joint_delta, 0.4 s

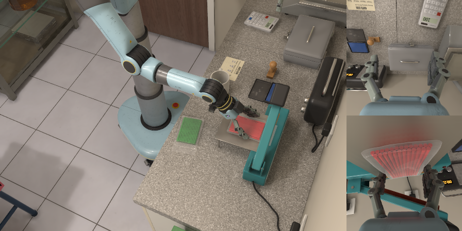R joints 29 8 64 17 -55 -6, 676 -290 97, 64 10 -77, -3 99 10, 81. L joints 53 0 62 0 -114 0, 614 241 256, 0 0 -100, 0 100 0, 104. Torso joints 632. Camera 870 -1056 1298, -33 47 -82, 89 44 -10

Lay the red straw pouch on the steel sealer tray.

R499501494501508498523 L500500499501500500500
